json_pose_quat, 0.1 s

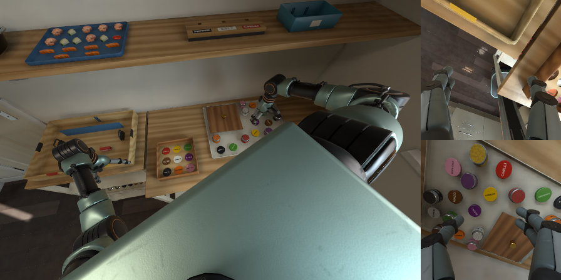R 352 -570 1032, 0 -4 -100, -3 100 -4, 92, tips 0 -57 146, 12 51 147, -12 51 147. L 544 236 1009, 0 0 -100, 0 -100 0, 126, tips 0 75 145, 12 -74 147, -12 -74 147. Base. Camera 107 -40 1687, 39 -28 -88, -58 -82 0
{"right": {"position": [0.352, -0.570, 1.032], "rotation": [0.001, 0.014, -1.000, 0.021], "gripper": 0.092, "thumb": [0.000, -0.057, 0.146], "index": [0.012, 0.051, 0.147], "middle": [-0.012, 0.051, 0.147]}, "left": {"position": [0.544, 0.236, 1.009], "rotation": [0.001, -1.000, 0.000, 0.001], "gripper": 0.126, "thumb": [0.000, 0.075, 0.145], "index": [0.012, -0.074, 0.147], "middle": [-0.012, -0.074, 0.147]}, "base": [0.000, 0.000, 0.000]}

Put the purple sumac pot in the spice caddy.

{"right": {"position": [0.331, -0.604, 0.996], "rotation": [-0.001, 0.023, -0.999, 0.039], "gripper": 0.075, "thumb": [0.000, -0.050, 0.146], "index": [0.012, 0.039, 0.147], "middle": [-0.012, 0.039, 0.147]}, "left": {"position": [0.544, 0.237, 1.009]}}
